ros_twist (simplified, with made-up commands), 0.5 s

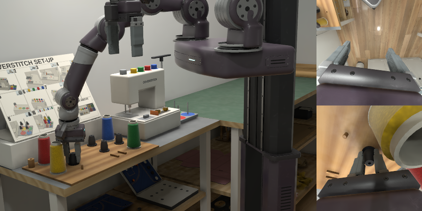R 505 -192 29, -3 -14 -99, 97 -23 0, 26. L 374 182 432, 0 0 -100, -40 92 0, 94. Base. Camera 582 1254 537, -26 -94 -23, -96 27 -3

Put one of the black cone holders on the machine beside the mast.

right_twist: {linear: {x: -0.020, y: -0.015, z: 0.044}, angular: {x: 0.02, y: -0.01, z: 0.04}}
right_gripper: {position: 0.001}
left_twist: {linear: {x: 0.000, y: 0.000, z: 0.000}, angular: {x: 0.00, y: 0.00, z: 0.00}}
left_gripper: {position: 0.094}
cmd_vel: {linear: {x: 0.000, y: 0.000}, angular: {z: 0.000}}
